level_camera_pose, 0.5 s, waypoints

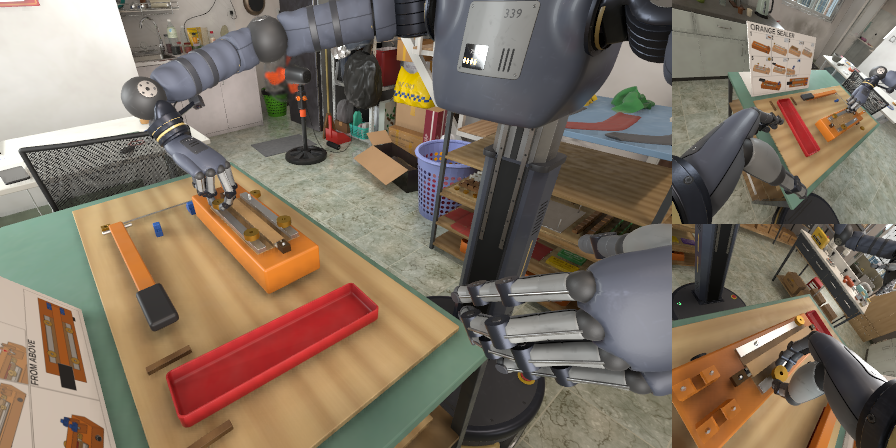R -245 342 630, 0 100 -1, 91 -1 -42, 19, tips 15 29 124, 24 63 126, 6 62 125, -10 43 56, -22 42 51. L 147 186 213, -19 57 80, 92 -18 34, 96, tips 15 12 123, 21 -106 124, 4 -106 125, -13 -107 122, -28 -104 102. Base. Camera 441, -2 54 84, 100 3 0
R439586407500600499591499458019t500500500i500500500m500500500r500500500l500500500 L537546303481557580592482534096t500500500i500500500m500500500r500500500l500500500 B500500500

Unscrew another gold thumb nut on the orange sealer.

R439586407500600500599500486004t500509497i499493498m500496498l501499501 L537547303481557580592482534096
